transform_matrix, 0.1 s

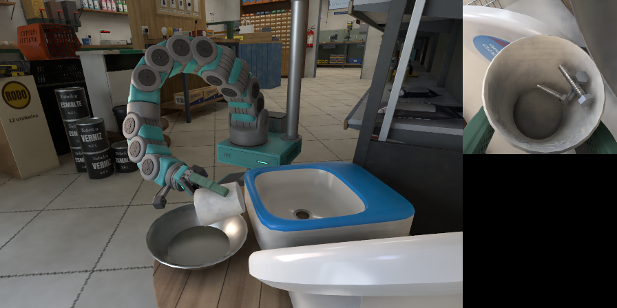R 572 224 471, 13 99 -7, -53 1 -85, 72. Camera 983 490 775, -79 -49 -37, -52 86 -3
matrix: 0.837 -0.532 0.129 0.572 -0.148 0.007 0.989 0.224 -0.527 -0.846 -0.073 0.471; gripper: 0.072

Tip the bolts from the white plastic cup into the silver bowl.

matrix: 0.787 -0.596 0.158 0.573 -0.164 0.044 0.985 0.225 -0.594 -0.802 -0.063 0.472; gripper: 0.069
